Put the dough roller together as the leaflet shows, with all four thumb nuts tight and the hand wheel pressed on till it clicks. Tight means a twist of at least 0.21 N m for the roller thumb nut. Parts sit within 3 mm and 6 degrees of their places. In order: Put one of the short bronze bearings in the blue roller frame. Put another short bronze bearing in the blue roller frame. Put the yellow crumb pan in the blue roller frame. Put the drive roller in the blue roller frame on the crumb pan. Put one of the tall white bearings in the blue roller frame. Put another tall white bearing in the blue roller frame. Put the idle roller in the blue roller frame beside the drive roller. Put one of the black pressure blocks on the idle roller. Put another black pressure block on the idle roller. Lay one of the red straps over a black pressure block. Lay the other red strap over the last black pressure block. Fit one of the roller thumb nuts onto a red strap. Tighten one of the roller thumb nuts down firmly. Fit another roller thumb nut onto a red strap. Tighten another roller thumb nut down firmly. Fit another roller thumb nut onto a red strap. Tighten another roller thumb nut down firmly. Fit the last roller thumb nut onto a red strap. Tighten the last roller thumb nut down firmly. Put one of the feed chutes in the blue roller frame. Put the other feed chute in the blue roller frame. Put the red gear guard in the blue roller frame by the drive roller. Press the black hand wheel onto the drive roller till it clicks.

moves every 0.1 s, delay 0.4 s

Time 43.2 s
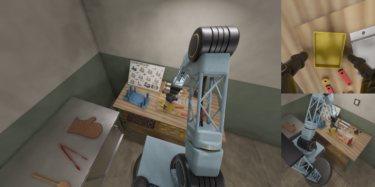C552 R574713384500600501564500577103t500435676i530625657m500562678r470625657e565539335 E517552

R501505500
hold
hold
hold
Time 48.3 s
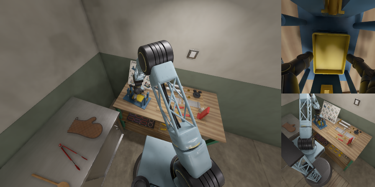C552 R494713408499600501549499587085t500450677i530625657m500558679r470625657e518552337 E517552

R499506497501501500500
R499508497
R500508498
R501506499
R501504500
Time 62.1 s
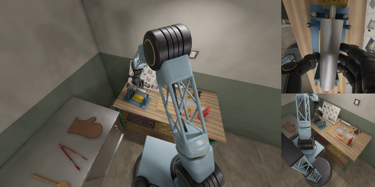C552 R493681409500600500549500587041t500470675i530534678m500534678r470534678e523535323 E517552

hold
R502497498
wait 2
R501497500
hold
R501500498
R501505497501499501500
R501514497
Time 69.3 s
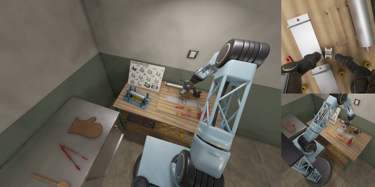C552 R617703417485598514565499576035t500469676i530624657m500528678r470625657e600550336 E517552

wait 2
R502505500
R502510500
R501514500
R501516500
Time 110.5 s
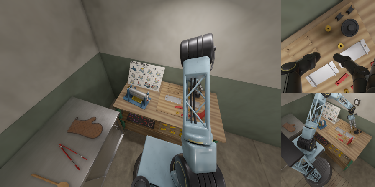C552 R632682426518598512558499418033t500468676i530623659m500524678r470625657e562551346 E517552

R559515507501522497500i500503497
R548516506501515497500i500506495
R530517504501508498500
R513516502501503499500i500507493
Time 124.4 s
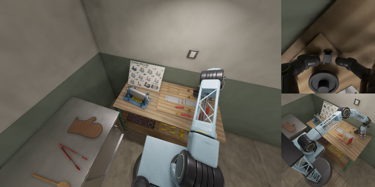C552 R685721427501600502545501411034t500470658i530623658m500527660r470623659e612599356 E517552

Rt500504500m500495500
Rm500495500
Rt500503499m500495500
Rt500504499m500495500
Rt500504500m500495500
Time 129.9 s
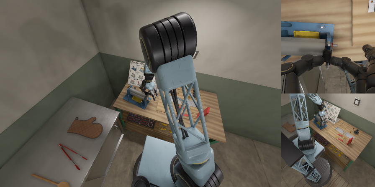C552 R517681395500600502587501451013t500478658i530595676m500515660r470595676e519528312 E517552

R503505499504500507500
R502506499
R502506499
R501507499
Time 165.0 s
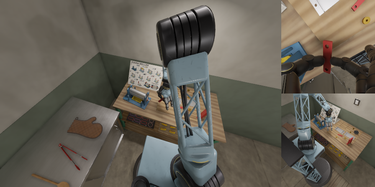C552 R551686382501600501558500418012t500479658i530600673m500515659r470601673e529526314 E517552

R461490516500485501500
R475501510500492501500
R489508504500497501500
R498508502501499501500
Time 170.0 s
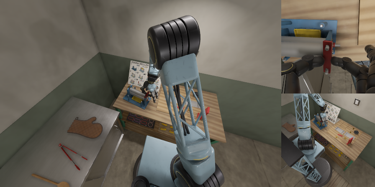C552 R517686395488599498585509448014t500479657i530600673m500516660r470601673e525531319 E517552

R544492493496517502500t500493501i500516491m500509500r500516490
R557507492494523503500t500496501i500516490r500516489
R562518491494524503500i500513490r500513490
R561522491495521502500i500509493r500509493
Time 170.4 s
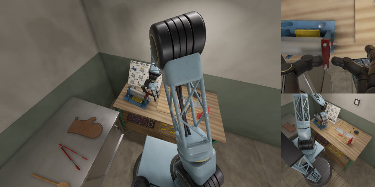C552 R521681395488599497583508445019t500476657i530600673m500519660r470601673e526528316 E517552

R560523490496519502500i500506495
R561524490497518503500i500503497r500503498
R561524490497518503500
R560525490497517503500i500501499
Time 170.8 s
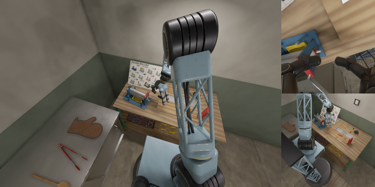C552 R543684391483598495561506421032t500471658i530620661m500526660r470620660e534528319 E517552

R559525490497518504500
R560525490497519504500r500501499
R560525490498521504500e530521520
R558526490498522504500e531522519
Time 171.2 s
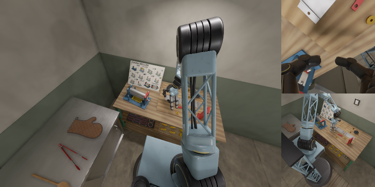C552 R566692387478597495540504408032t500471658i530624658m500527660r470625657e547533329 E517552

R552527491499518504500e530522516
R544526492500512503500
R528522495500506501500
R513518497500503500500
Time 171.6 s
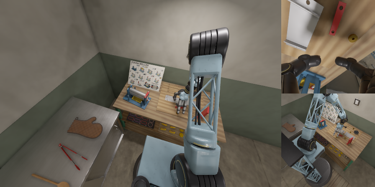C552 R594704382470595499508501400032t500471658i530625657m500527660r470623658e565542339 E517552

R504512499
R502506500
hold
R501502500
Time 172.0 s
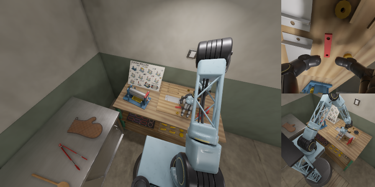C552 R609714380467594502492500400032t500471658i530625657m500527660r470623658e579552345 E517552

hold
hold
hold
R500503499
R500506499
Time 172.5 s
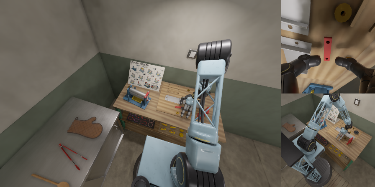C552 R610716379467594503491500400032t500471658i530625657m500527660r470623658e581554346 E517552

R501507500
R501507500501501501500
R501507499
R501507499
R500507500
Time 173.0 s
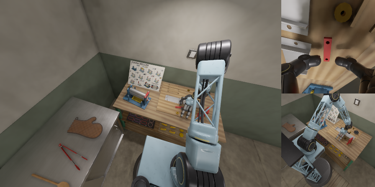C552 R609717379467594503491500400032t500471658i530625657m500527660r470623658e581555346 E517552

R500507500
R501506500
R501506500
R501506500
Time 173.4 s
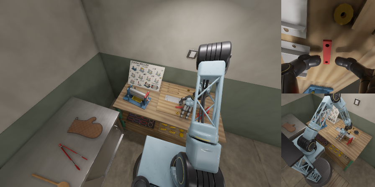C552 R609720379466594504490501400032t500471658i530625657m500527660r470623658e583557347 E517552

R501501499
R500500499
hold
R501501500
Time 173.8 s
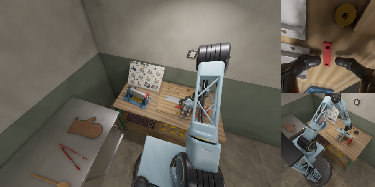C552 R610722379466594504490501400032t500471658i530625657m500527660r470623658e584558348 E517552

hold
hold
hold
R501504500499499500500
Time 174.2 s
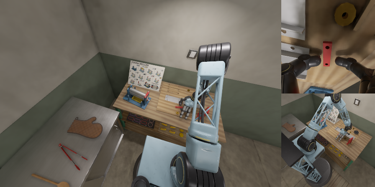C552 R609721379466594504490501400032t500471658i530625657m500527660r470623658e584558348 E517552

R501506500
R500501500500500500500
hold
hold
hold
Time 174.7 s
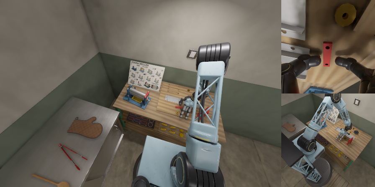C552 R610722379467594504491500400032t500471658i530625657m500527660r470623658e584558348 E517552

hold
hold
hold
R502501499499500499500
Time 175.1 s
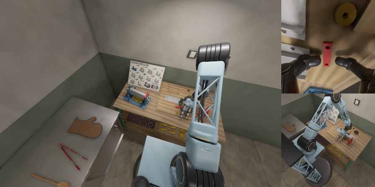C552 R609722379467594504491501400032t500471658i530625657m500527660r470623658e584558348 E517552

R503500499499500497500
R504500500500499496500
R505500499500499495500
R506502499499500495500
R504504499499500496500
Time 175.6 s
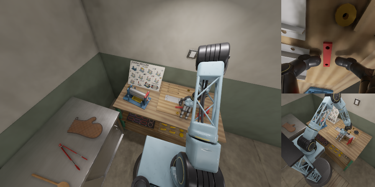C552 R610722379467594503491500400032t500471658i530625657m500527660r470623658e583558348 E517552

R502505500500500497500
R502505500
R502504499
R501503499
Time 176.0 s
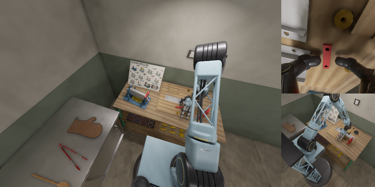C552 R611721379473596502492500400032t500471658i530625657m500527660r470623658e579557348 E517552

hold
hold
Rt500501500m500499500
Rt500505500m500495500
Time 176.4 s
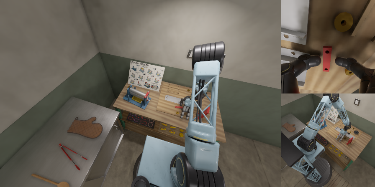C552 R612723379476597502491500400032t500471658i530625657m500527660r470623658e579558349 E517552

R501501500
Rt500504500m500495500
Rt500503500m500495500
Rt500503500m500495500
Rt500503500m500495500
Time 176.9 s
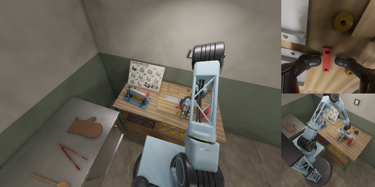C552 R612723379476597502491500400027t500474658i530625657m500524660r470623658e579558349 E517552

Rt500504500m500495500
Rt500504500m500495500
Rt500499499m500495500
Rt500500499m500499499
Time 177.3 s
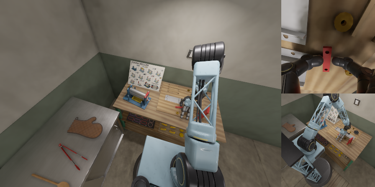C552 R612723379476597502491500400018t500477658i530625657m500518660r470623658e579558349 E517552

Rt500502498i500496503m500496497r500499501
Rt500504498i500493506m500496497r500495504
R501499500i500493506r500492506
R501497499t500504498i500492506r500492506
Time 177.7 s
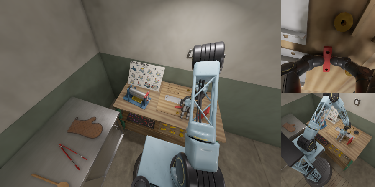C552 R612723379476597502491500400012t500478659i530625657m500514661r470623658e579558349 E517552

R501494499i500492506r500492506
R501491500500499500500i500492506m500495497r500492505
R497481500500497500500i500492505r500492505
R492470500500495501500i500492505r500493504
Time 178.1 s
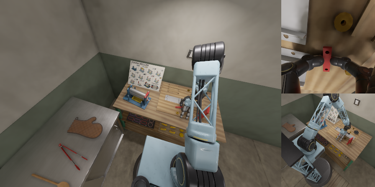C552 R612723379476597502491500400012t500479658i530619662m500514660r470617664e578558349 E517552

R479460500500492501500i500493504r500493504
R465455500499489501500i500493504r500494503
R451459499499486501500
R443465499499485502500
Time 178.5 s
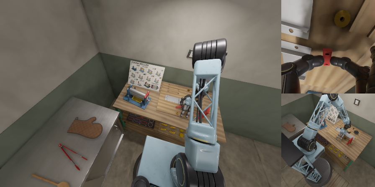C552 R611716379476597501494500400012t500479658i530609669m500514660r470607670e576554346 E517552

R439471499499486502500
R437475500499487502500
R434478502499488502500e455484477
R435478506499488502500e457488479
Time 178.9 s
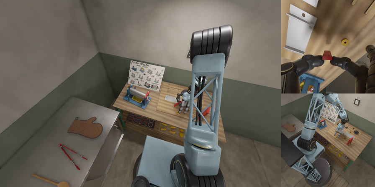C552 R594698379475597497511500401012t500479658i530601673m500514660r470601673e565540337 E517552

R436479509499488501500e460491482
R437479513500489501500e464495485
R437480517500488502500e466500490
R438481521499487502500
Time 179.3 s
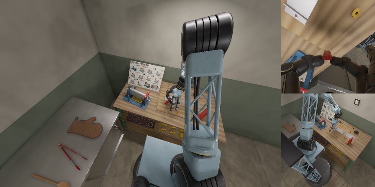C552 R566687379474596492530500405012t500479658i530601673m500514660r470600673e550530326 E517552

R439481524499487502500
R440482527499488502500
R441482530500488502500
R442483532500488502500
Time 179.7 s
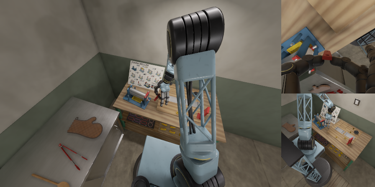C552 R539678386475596487547500411012t500479658i530601673m500514660r470600673e537527319 E517552

R443484533500488502500t500503500i500499500m500498500
R443485534499488502500t500500501i500515491m500503502r500515491
R462491524500491502500t500502501i500525483m500499502r500524483
R485498510t500505501i500521485m500497502r500521485
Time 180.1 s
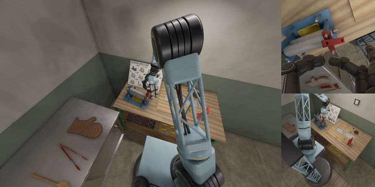C552 R512669398477595481562499422006t500481657i530601673m500510658r470600673e527530319 E517552

hold
Rt500505500
Rt500505500
R501501500500500500500t500500499m500498499
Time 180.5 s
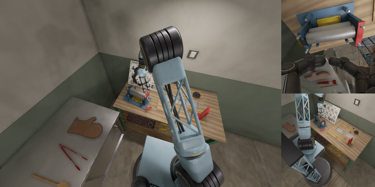C552 R493664410479595476573499432004t500483658i530619662m500510659r470617663e520538324 E517552

R502500499t500501499i500496503m500496498r500496503
Ri500493506m500495498r500493506
Rt500502499i500492506m500496498r500493506
R501497499t500500499i500496503m500499499r500497503
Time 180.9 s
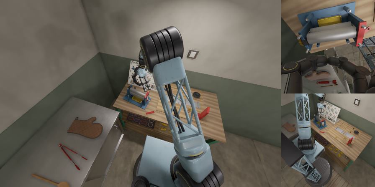C552 R493664410478595477573500432000t500488658i530624657m500508661r470624657e519538325 E517552

R501489499t500493501i500502499m500508500r500502499
R509489494500501500500t500486501i500507495m500517500r500506495
R523496484500503500500t500484502i500507494m500519500r500506495
R537507474499506500500t500488501
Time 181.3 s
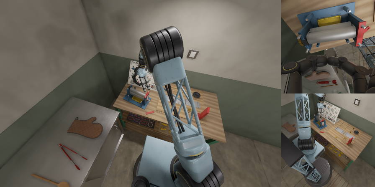C552 R493664410479595477573500432000t500487658i530617663m500507660r470618662e519538325 E517552

R546515467499510500500r500503497
R550522464498512499500t500497499i500504497
R550525463498512499500
R547529464499511499500t500500499i500502498r500503497
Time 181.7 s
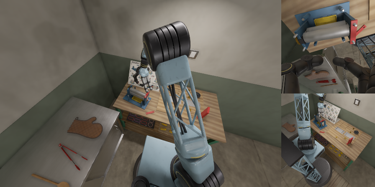C552 R499661405478595478571500430026t500474659i530623659m500523660r470623659e522534322 E517552

R544533464499511499500
R538540465498511499500
R530548467498511499500
R519555471498511499500e494520524
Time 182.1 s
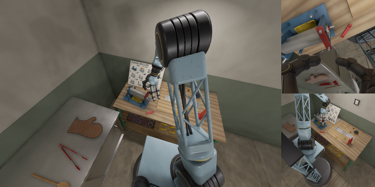C552 R519670390474595480558498418034t500470658i530625657m500527660r470622659e529528317 E517552

R508558475499512500500e491527529
R499558480499511500500e490530530
R494554485499509499500e491531529
R491543490500507499500e490527523
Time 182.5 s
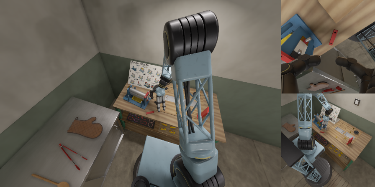C552 R532686377472594482545497411034t500470658i530625657m500527660r470622659e535529320 E517552

R492530493500504500500
R495518496500502500500
R499510499
R499504499
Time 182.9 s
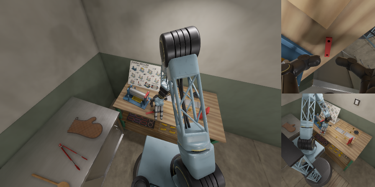C552 R531712368470594485529494405034t500470658i530624657m500528660r470622659e536540333 E517552

hold
hold
R502501500
hold
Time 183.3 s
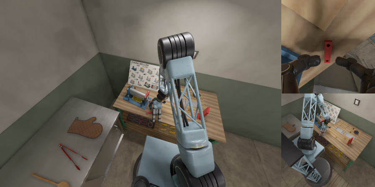C552 R529719367469594486526494404034t500470658i530625657m500528660r470622659e536546339 E517552

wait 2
R500503499
R499505499
R499507499500500501500
R500507499
R500506499
